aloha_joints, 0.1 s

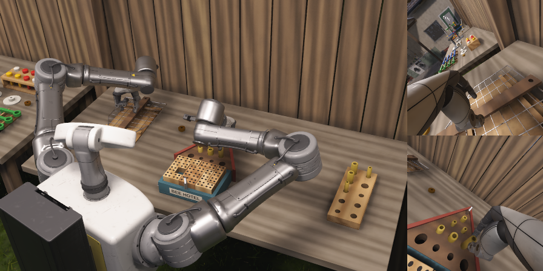R joints 97 46 -83 122 62 -76 92, 601 13 104, 0 1 -100, 98 20 0, 3, tips 16 37 133, 18 64 135, 7 49 68, -12 47 60. L joints 94 74 -97 101 86 -107 151, 614 483 70, 0 0 -100, 33 -94 0, 25, tips 14 -22 134, 17 -79 136, 6 -47 80, -11 -44 71. Torso joints 577. Base. Camera -511 -834 1188, 62 51 -60, 61 -79 -4
[1.644, 1.299, -1.698, 1.764, 1.505, -1.861, 2.627, 0.24, 0.014, -0.022, 0.134, 0.017, -0.079, 0.136, 0.006, -0.047, 0.080, -0.011, -0.044, 0.071, 1.701, 0.797, -1.448, 2.134, 1.074, -1.331, 1.605, 0.03, 0.016, 0.037, 0.133, 0.018, 0.064, 0.135, 0.007, 0.049, 0.068, -0.012, 0.047, 0.060, 0.577, 0.000, 0.000, 0.000]

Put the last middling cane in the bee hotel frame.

[1.644, 1.299, -1.698, 1.763, 1.505, -1.861, 2.626, 0.25, 0.014, -0.022, 0.135, 0.017, -0.080, 0.136, 0.006, -0.047, 0.080, -0.011, -0.044, 0.071, 1.690, 0.791, -1.454, 2.134, 1.058, -1.329, 1.611, 0.00, 0.020, 0.069, 0.119, 0.023, 0.033, 0.119, 0.007, 0.048, 0.068, -0.011, 0.046, 0.060, 0.577, 0.000, 0.000, 0.000]
